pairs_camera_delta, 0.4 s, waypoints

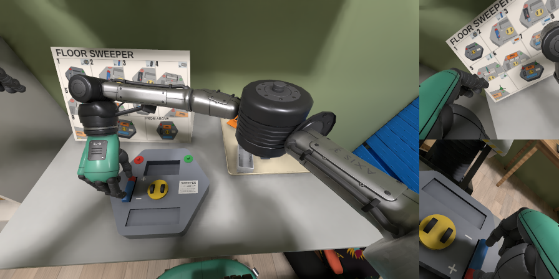R -208 109 389, -2 66 75, 5 75 -66, 22, tips 15 21 125, 15 72 125, 7 43 74, -10 40 66, -21 39 60. L -356 -55 254, -2 66 75, 13 75 -65, 96, tips 15 12 123, 21 -106 124, 4 -106 125, -13 -107 122, -28 -104 102. Base. Head -7 37. Camera 447, 2 -66 -75

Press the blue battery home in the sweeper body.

R: position x=+0 y=+5 z=+5 grip=-1 thumb thumb_x=+1 thumb_y=+0 thumb_z=-1 index index_x=+0 index_y=+1 index_z=+0 middle middle_x=+0 middle_y=+0 middle_z=+0 ring ring_x=+0 ring_y=+0 ring_z=+0 little little_x=+1 little_y=+0 little_z=+0 | L: position x=+0 y=+0 z=+0
